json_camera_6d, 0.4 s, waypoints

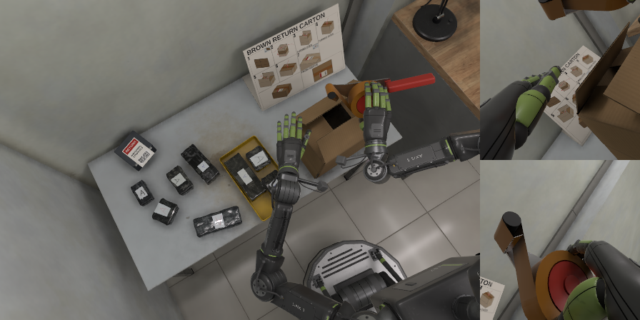R 382 -174 1131, 4 -67 74, -3 -75 -67, 96, tips 16 -4 124, 20 111 119, 4 112 122, -13 110 120, -28 107 100. L 179 -46 1228, 11 -19 98, -6 98 20, 28, tips 56 -104 75, 26 -140 101, 5 -154 102, -18 -145 97, -40 -123 86. Base. Camera 1482, -6 -28 -96
{"right": {"position": [0.382, -0.174, 1.131], "rotation": [-0.999, -0.003, 0.051, -0.032, -0.746, -0.665], "gripper": 0.096, "thumb": [0.016, -0.004, 0.124], "index": [0.020, 0.111, 0.119], "middle": [0.004, 0.112, 0.122], "ring": [-0.013, 0.110, 0.120], "little": [-0.028, 0.107, 0.100]}, "left": {"position": [0.179, -0.046, 1.228], "rotation": [0.992, 0.083, -0.097, -0.063, 0.978, 0.199], "gripper": 0.028, "thumb": [0.056, -0.104, 0.075], "index": [0.026, -0.140, 0.101], "middle": [0.005, -0.154, 0.102], "ring": [-0.018, -0.145, 0.097], "little": [-0.040, -0.123, 0.086]}, "base": [0.000, 0.000, 0.000]}

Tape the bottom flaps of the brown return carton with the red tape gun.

{"right": {"position": [0.379, -0.173, 1.130], "rotation": [-0.998, -0.004, 0.055, -0.034, -0.746, -0.665], "gripper": 0.085, "thumb": [0.013, 0.026, 0.126], "index": [0.019, 0.101, 0.122], "middle": [0.005, 0.099, 0.123], "ring": [-0.012, 0.103, 0.122], "little": [-0.028, 0.109, 0.100]}, "left": {"position": [0.177, -0.045, 1.229], "rotation": [0.992, 0.083, -0.100, -0.061, 0.978, 0.200], "gripper": 0.029, "thumb": [0.056, -0.104, 0.075], "index": [0.027, -0.144, 0.097], "middle": [0.004, -0.153, 0.102], "ring": [-0.018, -0.145, 0.097], "little": [-0.040, -0.121, 0.087]}, "base": [0.000, 0.000, 0.000]}
